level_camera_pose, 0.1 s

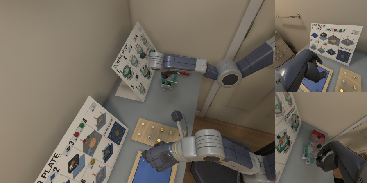R 96 698 608, 0 100 0, 65 0 76, 12, tips 15 33 125, 24 59 126, 5 59 125, -10 43 55, -22 42 51. L -6 617 183, -22 88 42, 89 0 46, 15, tips 15 -26 124, 15 -68 125, 6 -43 74, -10 -40 66, -21 -39 59. Base. Camera 1635, -8 81 59, 100 9 0
R524674402500600500565500576012t500500500i500500500m500500500r500500500l500500500 L499654296478588542589500546015t500500500i500500500m500500500r500500500l500500500 B500500500

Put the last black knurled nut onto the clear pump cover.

R524674402500600500551500586000t503512497i498490497m501494497 Li500501500
